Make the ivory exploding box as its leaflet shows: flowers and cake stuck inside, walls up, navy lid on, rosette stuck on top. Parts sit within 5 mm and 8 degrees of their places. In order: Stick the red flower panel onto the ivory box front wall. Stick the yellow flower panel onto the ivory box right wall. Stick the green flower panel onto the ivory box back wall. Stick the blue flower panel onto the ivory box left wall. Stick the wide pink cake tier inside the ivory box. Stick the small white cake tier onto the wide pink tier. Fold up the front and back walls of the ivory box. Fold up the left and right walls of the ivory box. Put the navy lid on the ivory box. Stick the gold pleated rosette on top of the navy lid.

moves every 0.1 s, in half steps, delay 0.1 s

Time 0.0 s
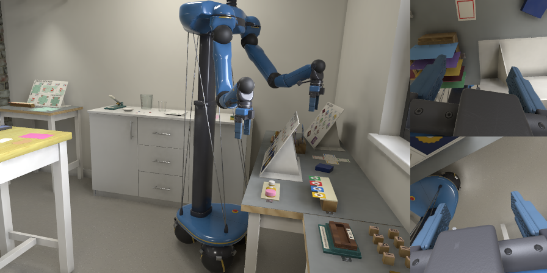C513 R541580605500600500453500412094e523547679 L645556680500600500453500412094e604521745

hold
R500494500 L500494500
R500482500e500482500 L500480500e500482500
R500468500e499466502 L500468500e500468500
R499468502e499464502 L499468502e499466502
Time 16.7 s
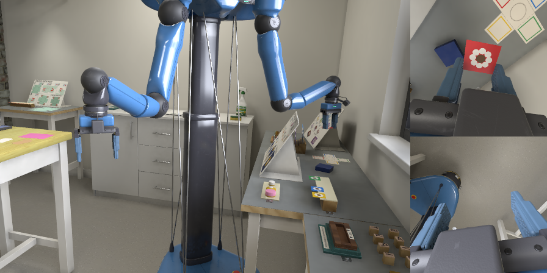C513 R417574478500600500408500461094e449540546 L661577657504600500592496538045e587541626

L518520558498464505500
L517522554498464505500
L517530554499466503500
L517540556502466499500
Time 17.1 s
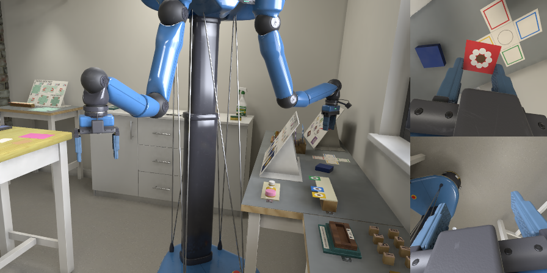C513 R417574478500600500408500461094e449540546 L665582670500600500578501562045e595537633

L514550549502464499500
L511556539502464499500
L506564529502464499500
L503568519502464499500
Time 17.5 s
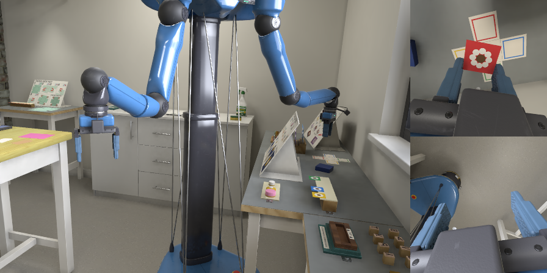C513 R417574478500600500408500461094e449540546 L668593680499600500558500581045e599534638

L503570514501464497500
L502568513501464497500
L501560511500468500500
L500546509500476500500
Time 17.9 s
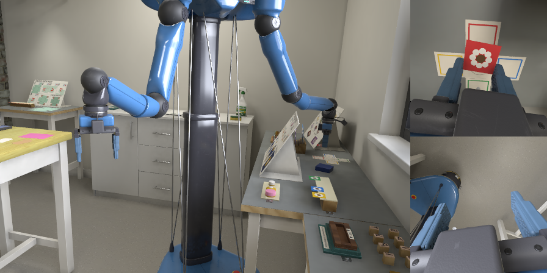C513 R417574477500600500408500461094e449540546 L668609684500600500533500594045e602531641

L500526504500486500500
hold
hold
hold
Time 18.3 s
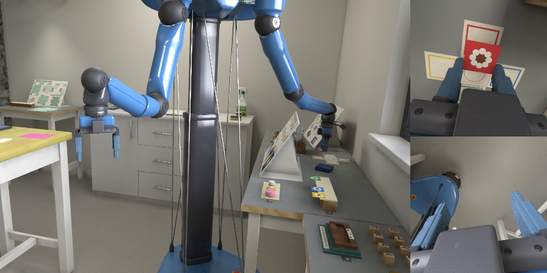C513 R417574478500600500408500461094e449540546 L668614685499600500525500597045e605529644

L496520502500498500500
L493540504500494500500
L493544504
L497538504
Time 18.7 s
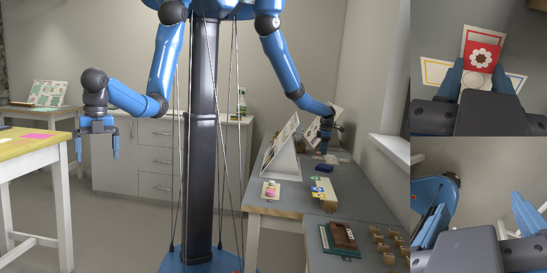C513 R417574477500600500408500461094e449540546 L667619685499600500522500597045e606527645

L501528502
L500516500502500499510
L499506498502500499508
hold
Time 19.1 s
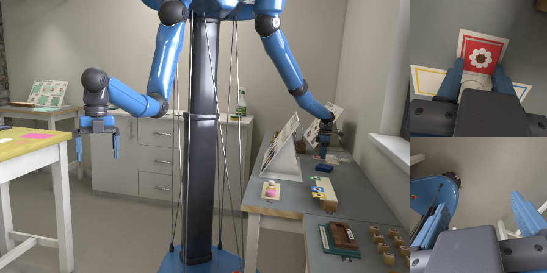C513 R417574478500600500408500461094e449540546 L667625685500600500522500597045e611523648

hold
L498500501
L493494504
L487488505
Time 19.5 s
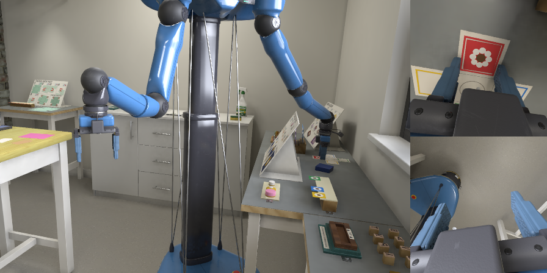C513 R417574478500600500408500461094e449540546 L667625685500600501522500597053e610524647

L479490504
L477496503
hold
L496500502
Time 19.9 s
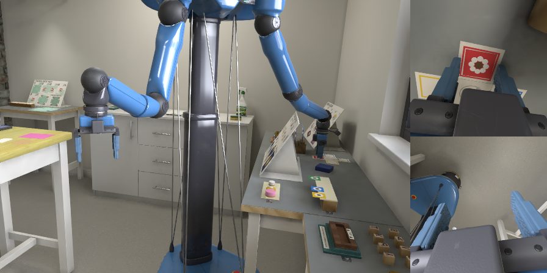C513 R417574477500600500408500461094e450540546 L662623686500600501522500597053e604529645

hold
L501500502500500500473
hold
hold
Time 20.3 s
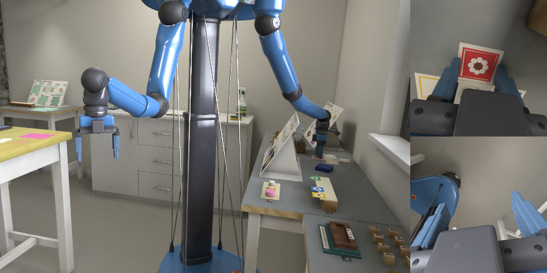C513 R417574478500600500408500461094e449540546 L662623686500600501522500597053e604529645

L499500498
hold
hold
hold
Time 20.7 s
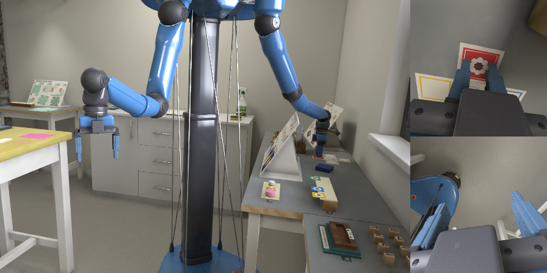C513 R417574478500600500408500461094e449540546 L662623686500600501522499597026e604529645

L501504502
L501508502
L500510500
L500508500
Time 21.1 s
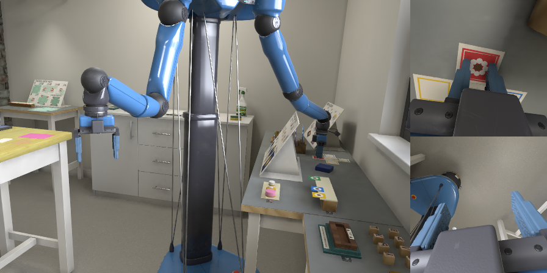C513 R417574478500600500408500461094e449540546 L662625686500600501522500597026e604528645

L500504500
hold
hold
L500478500
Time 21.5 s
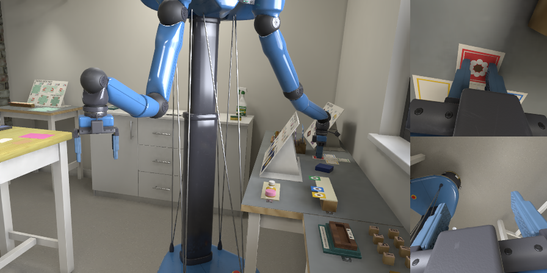C513 R417574477500600500408500461094e449540546 L662625686500600501522499597026e605528646

L498452496500500500529
L497440490500508500500
L494438483500518500500
L493434477500528500500
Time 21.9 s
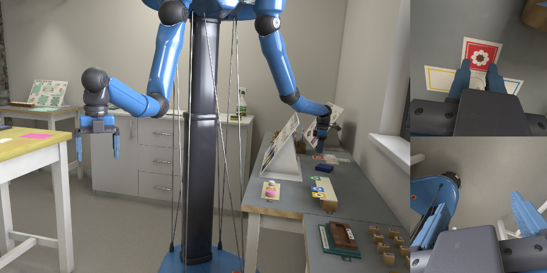C513 R417573478500600500408500461094e450540546 L662615685500600501526499596026e600532642

L490432471498536501500
L491432469498538501500
L491432469498538501500
L488436463501538502500
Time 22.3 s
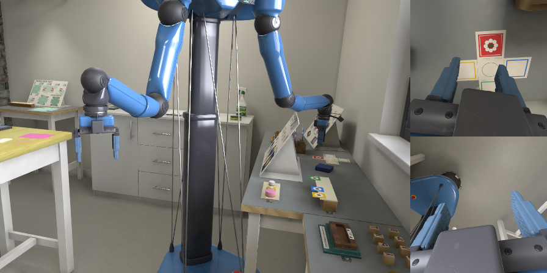C513 R417574478500600500408500461094e449540546 L660600679501600500551499586055e593537636

L484440455501538502500
L479448446498538501500
L478456439498538501500
L478466439498536501500
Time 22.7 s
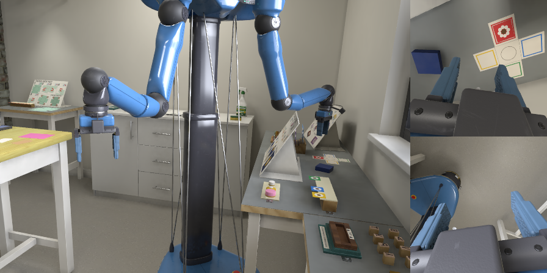C513 R417574478500600500408500461094e450540546 L656587668501600501573499568055e588540630

L479476441498536501500
L479484441499536503500
L476488440501536502500
L474490437500538500500
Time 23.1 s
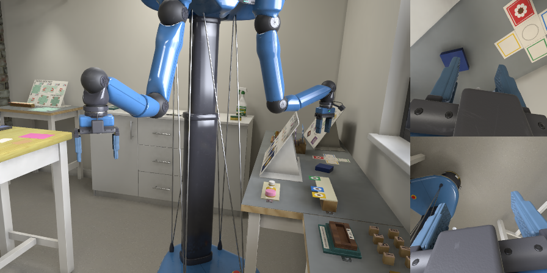C513 R417574478500600500408500461094e450540546 L652582655500600501589500545055e582542624

L473494433498538501500
L473498429498536501500
L472500427498536501500
L472502422498536501500
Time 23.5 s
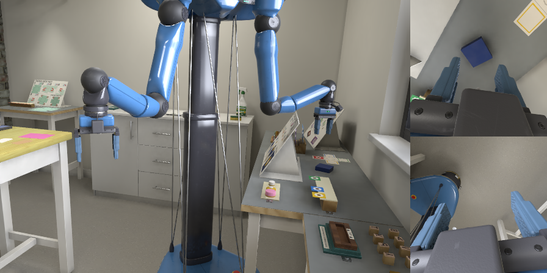C513 R417574478500600500408500461094e450540546 L646581640500600501598500518055e573544619

L470504419500536500500
L468504420500538500500
L468504420498538501500
L470504419498536501500
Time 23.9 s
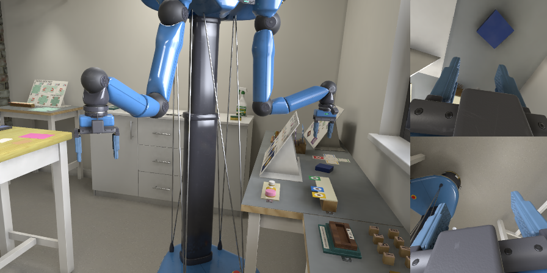C513 R417574478500600500408500461094e450540546 L639582622500600501599500489055e563545615

L469506417498536501500
L469504417498538501500
L470504419498538501500
L470506419498536501500
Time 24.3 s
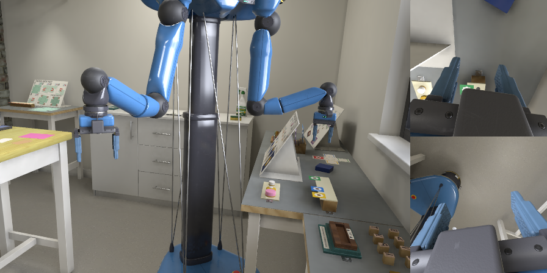C513 R417574478500600500408500461094e450540546 L632583603500600501592500461055e557545616

L470506419497536499500
L470504419497538499500
L470504419498538501500
L470506419498536501500
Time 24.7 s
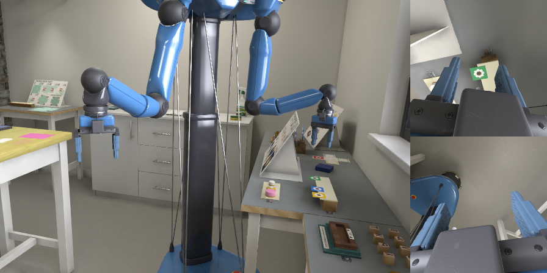C513 R417574478500600500408500461094e450540546 L625584585500600501577500436055e555545618

L472506422498536501500
L473506426498536501500
L474506428498536501500
L474508432498536501500
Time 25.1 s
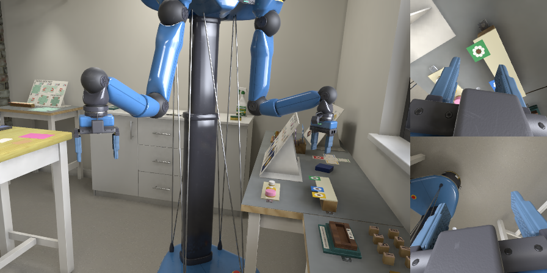C513 R417574478500600500408500461094e450540546 L618585568500600501556500417055e558545618

L475510434498536501500
L476512436498534501500
L476514436500534500500
L472520427500534500500
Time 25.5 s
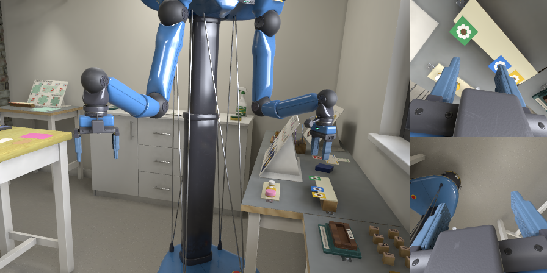C513 R417574478500600500408500461094e450540546 L613588554500600501531500405055e562545614

L466524416498534501500
L466530421498536501500
L470536428498536501500
L470540432498536501500
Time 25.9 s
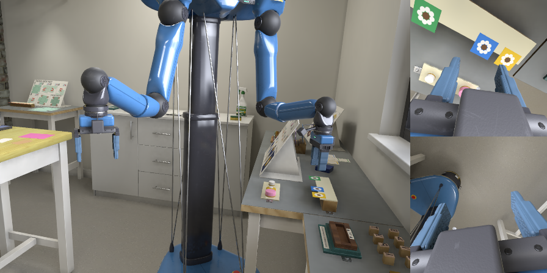C513 R417574477500600500408500461094e450540546 L606594536500600501504501400055e566545606

L473538438498536501500
L476532449498530501500
L483524462498524501500
L491514478
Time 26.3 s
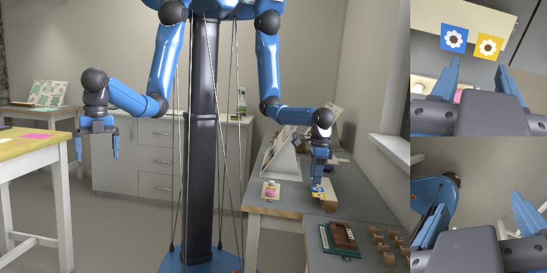C513 R417574477500600500408500461094e450540546 L600602524500600501479501402055e569543598

hold
L498498501500500500500
L499498503
L501502502
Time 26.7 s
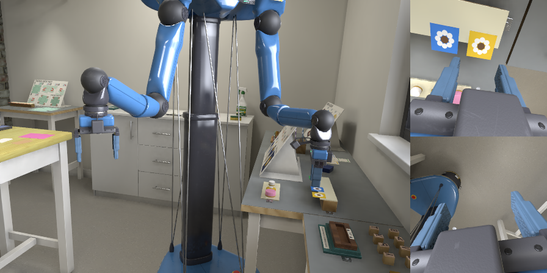C513 R417574478500600500408500461094e449540546 L599603522500600501476500403055e569543596

L500518500
L500536500500502500500
L500540500
L500536500
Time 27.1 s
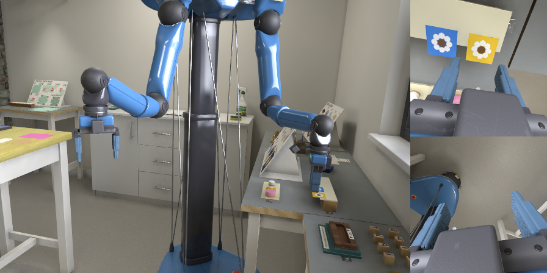C513 R417574478500600500408500461094e449540546 L599609522500600501475501403055e569543596

L500528500
L500520500
L500510500
hold
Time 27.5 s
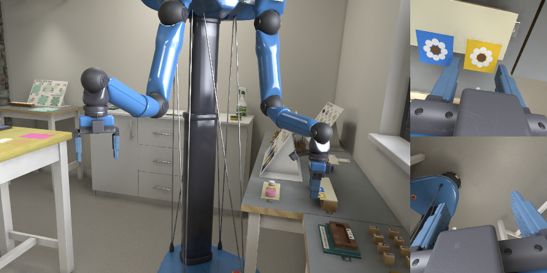C513 R417574478500600500408500461094e449540546 L599614522500600501475501403055e570543595

hold
L500498500500500500488
hold
L500500500
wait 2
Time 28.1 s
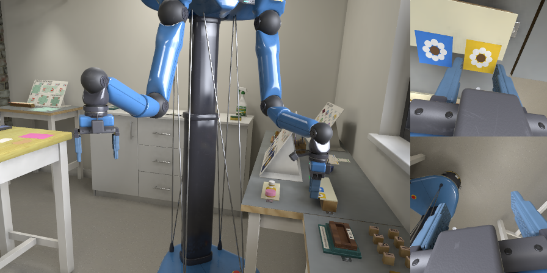C513 R417574478500600500408500461094e449540546 L599614522500600500475500403046e570542595

L501500502500500500496
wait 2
L501474502
L504450507500498500500
L514444527497490499500
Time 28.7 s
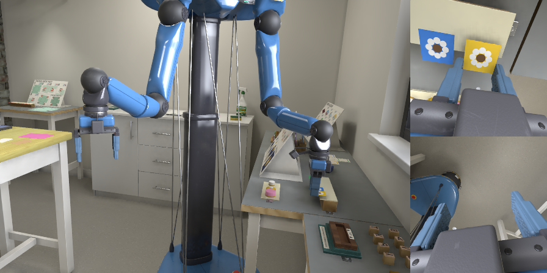C513 R417574477500600500408500461094e449540546 L599610522500600500475500403045e569543595

L523448549496480497500
L534452566496472497500
L542456577496466497500
L545456585498464496500
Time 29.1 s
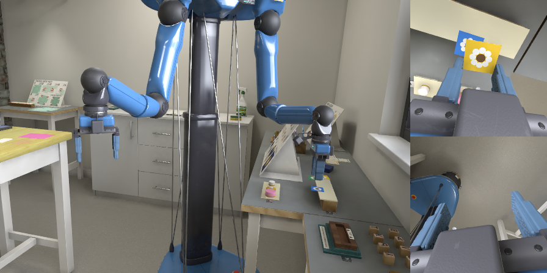C513 R417574478500600500408500461094e450540546 L605599534502600497492497400045e567544604

L545456587498464496500
L546458586495464496500
L545458585497466495500
L545460587497466495500
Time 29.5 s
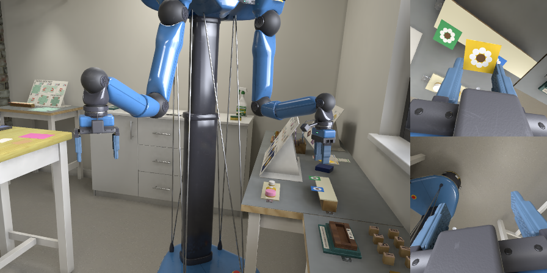C513 R417574478500600500408500461094e449540546 L615590552505600495519494402045e562545615

L545464589497464495500
L546468591498464496500
L547472593496466497500
L547476593499468498500
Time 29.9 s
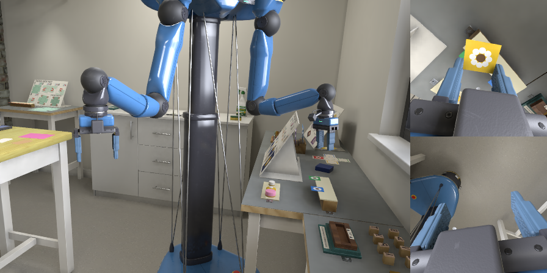C513 R417574478500600500408500461094e449540546 L625582572509599493544490411045e556545619

L546478594502472499500
L546482595503474501500
L546486595503476501500
L546488598503478501500
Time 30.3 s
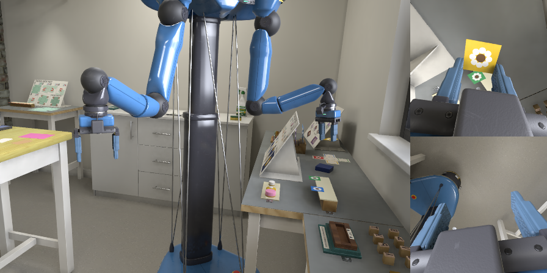C513 R417574478500600500408500461094e449540546 L635577593510599495561490422045e556545617

L546492598503478501500
L546496598504476503500
L546498598502478504500
L546498598502478504500
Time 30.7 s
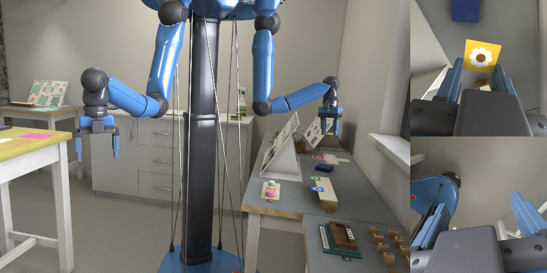C513 R417574478500600500408500461094e449540546 L645576614509600498574492433045e563545615

L546500598504478503500
L546504598504476503500
L546508598504474503500
L546518595504472503500
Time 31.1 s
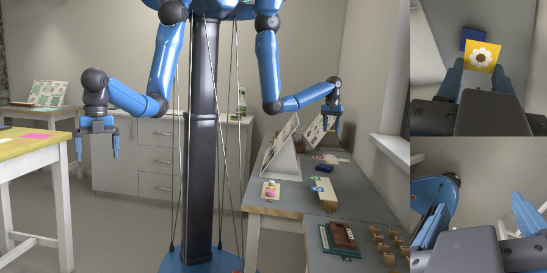C513 R417574478500600500408500461094e449540546 L655576635507600500585494447045e575544618

L546528591504470503500
L545544583501476502500
L543560570499486503500
L536578549499488503500
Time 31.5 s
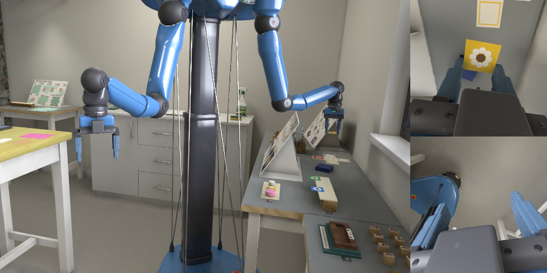C513 R417574478500600500408500461094e449540546 L664584654504600501593497464045e587541625

L529592530499488503500
L524596517499490503500
L521592510499492503500
L515572503500492500500
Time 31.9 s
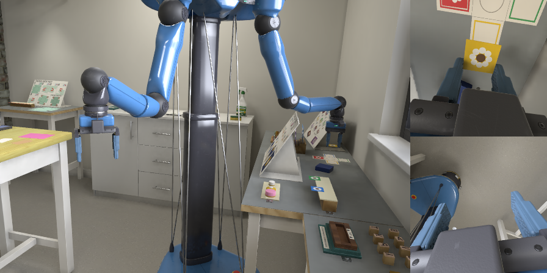C513 R417574478500600500408500461094e449540546 L671604660500600500596500472045e596537630

L511550503500494500500
L505526502
hold
hold
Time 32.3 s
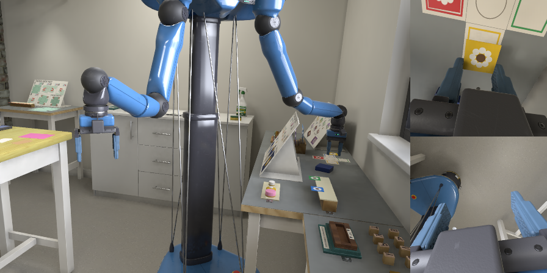C513 R417574478500600500408500461094e449540546 L673614661500600500597500475045e601534632

hold
L501520502
L504542503
L505544504
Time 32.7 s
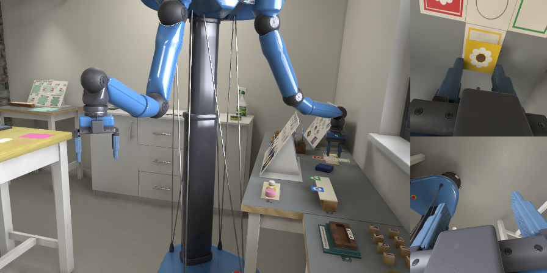C513 R417574477500600500408500461094e449540546 L672617661500600500597500475045e602534632

L504538503
L501528502
L499516498500500500510
L500506500500500500508
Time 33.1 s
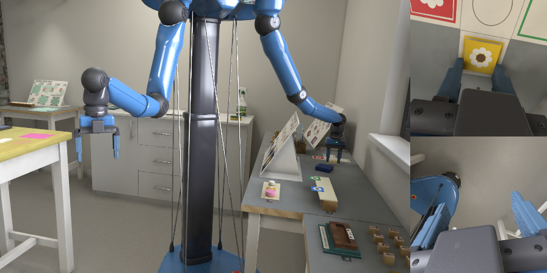C513 R417574478500600500408500461094e449540546 L673625662500600500597500475045e606531634

hold
hold
hold
L502494508
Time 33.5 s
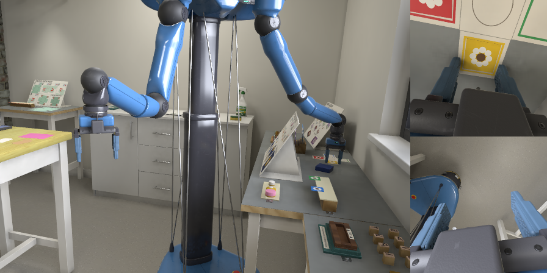C513 R417574478500600500408500461094e449540546 L673625661500600500597500475053e607530634

L503488514
L506490520
L506496520
L504498512
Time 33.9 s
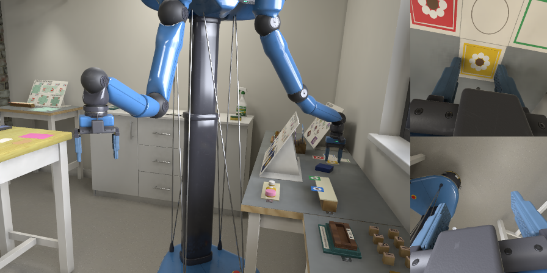C513 R417574478500600500408500461094e449540546 L674623665500600500597500475053e608530636

L500500504
hold
L500500500502500499473
hold
